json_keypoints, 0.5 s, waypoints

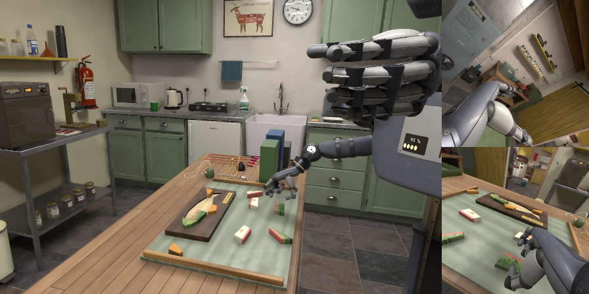R 90 -472 880, 30 25 -92, 70 -71 3, 28, tips 16 17 107, 16 77 107, 6 43 74, -10 40 66, -21 39 60. L 571 79 1371, 77 -63 -1, -63 -77 12, 96, tips 15 12 123, 21 -106 124, 4 -106 125, -13 -107 122, -28 -104 102. Base. Camera 826 288 1358, -51 -82 -26, -85 53 1
{"right": {"points": [54.2, -501.6, 990.0, 73.3, -454.3, 878.7, 107.1, -488.8, 880.4], "thumb": [16.4, 16.8, 106.9], "index": [16.3, 76.9, 107.1], "middle": [6.2, 43.4, 74.5], "ring": [-9.9, 40.5, 66.4], "little": [-20.9, 39.3, 59.8]}, "left": {"points": [478.7, 155.3, 1372.1, 534.9, 34.5, 1377.3, 607.9, 123.7, 1363.9], "thumb": [15.0, 12.0, 123.1], "index": [21.1, -105.6, 124.2], "middle": [4.0, -106.2, 125.3], "ring": [-12.6, -106.9, 121.5], "little": [-28.2, -104.4, 102.2]}, "base": [0.0, 0.0, 0.000]}

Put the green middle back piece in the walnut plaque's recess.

{"right": {"points": [53.0, -500.3, 952.0, 71.9, -452.5, 841.0, 105.5, -486.8, 842.3], "thumb": [16.4, 16.7, 106.9], "index": [16.2, 76.9, 107.0], "middle": [5.4, 43.4, 74.1], "ring": [-10.0, 40.8, 66.4], "little": [-20.9, 39.4, 59.1]}, "left": {"points": [479.4, 154.7, 1372.0, 535.6, 33.9, 1377.1, 608.6, 123.1, 1363.7]}}
